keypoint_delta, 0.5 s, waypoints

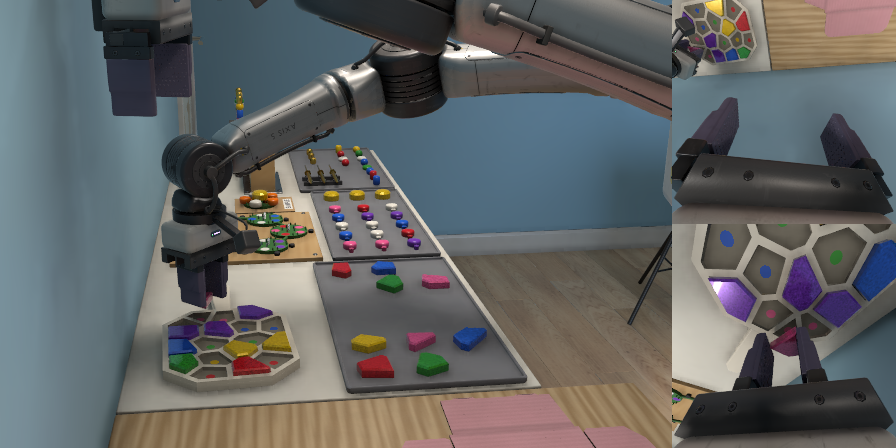R -178 445 1093, 0 100 0, -58 0 -81, 29. L -170 134 819, 0 100 0, -14 0 -99, 94. Base. Camera 1345, 0 31 95, 100 0 0

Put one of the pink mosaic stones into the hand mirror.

R497508500493500494503500506 L501500500 B500499500
